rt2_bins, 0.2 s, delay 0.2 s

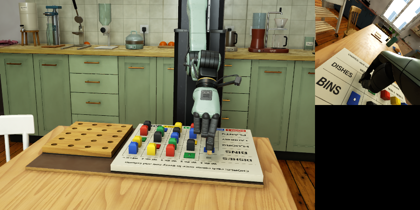R 731 151 85, 2 0 -100, 100 6 2, 8, tips 19 38 148, 21 77 150, 8 54 76, -14 52 67. Camera 1775 248 463, -94 -23 -25, -24 97 1

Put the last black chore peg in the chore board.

0 128 128 127 127 129 128 255 128 128 128 128 128 128 128 128 128 128 128 128
